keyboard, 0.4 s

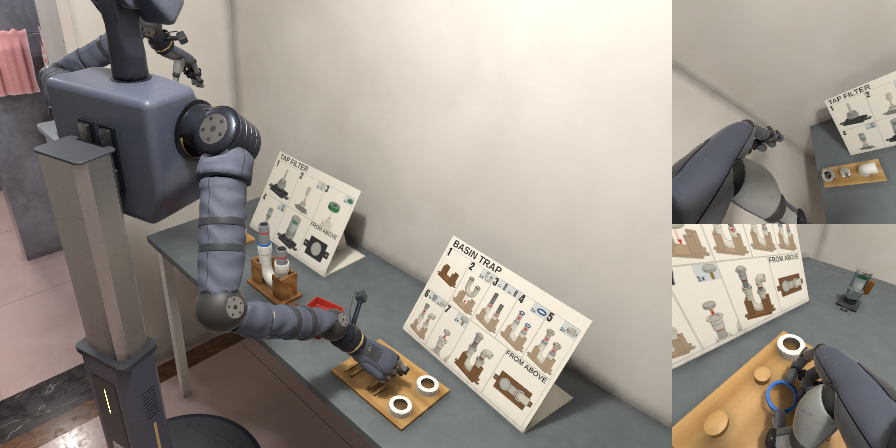R 159 968 968, 23 89 39, 86 0 -51, 22, tips 17 21 107, 17 72 108, 6 44 66, -10 41 59, -22 41 54. L -438 455 1598, 0 100 0, -48 0 -88, 96, tips 15 12 123, 21 -106 124, 4 -106 125, -13 -107 122, -28 -104 102. Base. Camera 1001, 2 50 87, 100 -3 0

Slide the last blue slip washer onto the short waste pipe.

R> a57 r29 w69 q10 x4 thumb 0 1 -1 index 0 0 -1 middle 0 -1 1 ring 1 1 1
